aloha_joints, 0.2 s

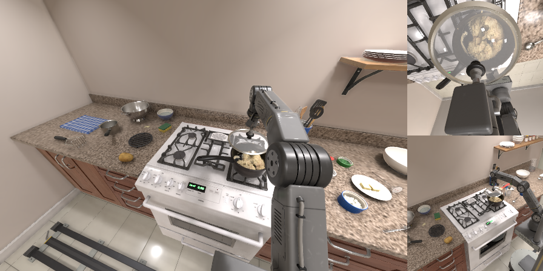R joints -12 35 0 55 0 89 12, 617 120 252, 0 0 -100, 0 -100 0, 0. Torso joints 495. Base. Camera 24 178 650, 76 24 -60, 30 -95 0
[-0.215, 0.617, -0.005, 0.965, 0.003, 1.561, 0.210, 0.00, 0.495, 0.000, 0.000, 0.000]

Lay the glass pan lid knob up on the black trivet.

[-0.219, 0.625, -0.004, 0.949, 0.003, 1.568, 0.215, 0.00, 0.495, 0.000, 0.000, 0.000]
